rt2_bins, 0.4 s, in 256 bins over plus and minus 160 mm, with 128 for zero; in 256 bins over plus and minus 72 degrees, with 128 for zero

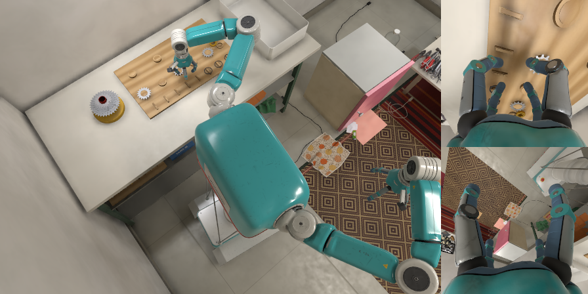R 376 -304 282, 0 0 -100, 0 100 0, 126, tips 0 -73 123, 72 0 123, 0 72 123, -72 0 123. L 38 602 82, 0 -1 -100, -93 36 0, 53, tips 0 33 123, 33 0 123, 0 -33 123, -33 0 123. Base. Camera -237 -268 1332, 17 33 -93, 87 -49 -1

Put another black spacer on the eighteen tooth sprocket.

0 128 128 128 128 128 128 0 128 128 128 128 128 128 128 128 128 128 128 128 198 121 120 128 128 109 148 128 128 128 128 128 128 128 128 128 128 128 128 128 128 128
